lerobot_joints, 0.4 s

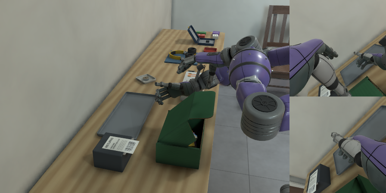R joints 88 41 -72 87 19 -16 143, 686 -63 143, 35 91 -21, 89 -40 -23, 0, tips 65 96 80, 23 80 105, 4 84 112, -13 78 106. L joints 112 26 -72 118 29 -88 70, 565 -20 276, 40 -8 -91, -89 19 -41, 96, tips 15 11 123, 21 -101 126, 4 -105 125, -12 -105 122. Torso joints 352. Base. Camera 482 992 720, 23 -86 -46, -97 -26 -1
{"right_j1.pos": 88.0, "right_j2.pos": 41.1, "right_j3.pos": -72.5, "right_j4.pos": 86.8, "right_j5.pos": 18.8, "right_j6.pos": -16.3, "right_j7.pos": 142.6, "right_grip.pos": 0, "right_thumb_x.pos": 64.7, "right_thumb_y.pos": 95.9, "right_thumb_z.pos": 79.9, "right_index_x.pos": 22.9, "right_index_y.pos": 80.3, "right_index_z.pos": 104.7, "right_middle_x.pos": 4.4, "right_middle_y.pos": 83.8, "right_middle_z.pos": 111.6, "right_ring_x.pos": -13.4, "right_ring_y.pos": 78.2, "right_ring_z.pos": 105.7, "left_j1.pos": 111.7, "left_j2.pos": 26.5, "left_j3.pos": -72.1, "left_j4.pos": 118.2, "left_j5.pos": 29.1, "left_j6.pos": -88.2, "left_j7.pos": 70.3, "left_grip.pos": 100, "left_thumb_x.pos": 15.4, "left_thumb_y.pos": 10.5, "left_thumb_z.pos": 123.5, "left_index_x.pos": 20.7, "left_index_y.pos": -100.6, "left_index_z.pos": 125.9, "left_middle_x.pos": 3.8, "left_middle_y.pos": -104.6, "left_middle_z.pos": 125.4, "left_ring_x.pos": -12.2, "left_ring_y.pos": -105.0, "left_ring_z.pos": 121.5, "t1.pos": 351.8, "forward.pos": 0.0, "left.pos": 0.0, "turn_left.pos": 0.0}

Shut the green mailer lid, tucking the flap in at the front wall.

{"right_j1.pos": 82.2, "right_j2.pos": 36.6, "right_j3.pos": -71.6, "right_j4.pos": 83.5, "right_j5.pos": 15.3, "right_j6.pos": -16.3, "right_j7.pos": 141.9, "right_grip.pos": 0, "right_thumb_x.pos": 64.6, "right_thumb_y.pos": 95.9, "right_thumb_z.pos": 79.9, "right_index_x.pos": 22.9, "right_index_y.pos": 80.1, "right_index_z.pos": 104.7, "right_middle_x.pos": 4.4, "right_middle_y.pos": 83.7, "right_middle_z.pos": 111.5, "right_ring_x.pos": -13.1, "right_ring_y.pos": 78.2, "right_ring_z.pos": 105.8, "left_j1.pos": 109.6, "left_j2.pos": 23.4, "left_j3.pos": -76.1, "left_j4.pos": 119.5, "left_j5.pos": 24.2, "left_j6.pos": -91.4, "left_j7.pos": 75.4, "left_grip.pos": 88, "left_thumb_x.pos": 15.0, "left_thumb_y.pos": 1.6, "left_thumb_z.pos": 124.3, "left_index_x.pos": 20.9, "left_index_y.pos": -97.8, "left_index_z.pos": 125.4, "left_middle_x.pos": 3.9, "left_middle_y.pos": -96.4, "left_middle_z.pos": 125.4, "left_ring_x.pos": -12.2, "left_ring_y.pos": -96.6, "left_ring_z.pos": 121.5, "t1.pos": 353.1, "forward.pos": 0.1, "left.pos": 0.0, "turn_left.pos": 0.0}
